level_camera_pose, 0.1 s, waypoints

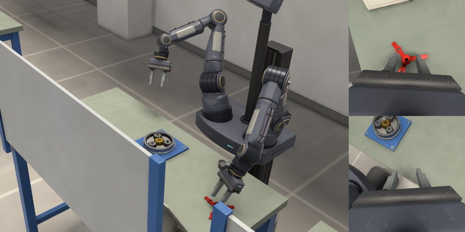R -36 1031 1937, -13 82 -56, -97 0 23, 48. L 227 1153 1248, -46 87 -19, -38 0 93, 46. Base. Camera 1208, 3 53 85, 100 -5 0
R491758734487582444403500523048 L557788562454587481462500593046 B500500500

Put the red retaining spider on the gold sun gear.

R491758734486582444403500523048 L557791562
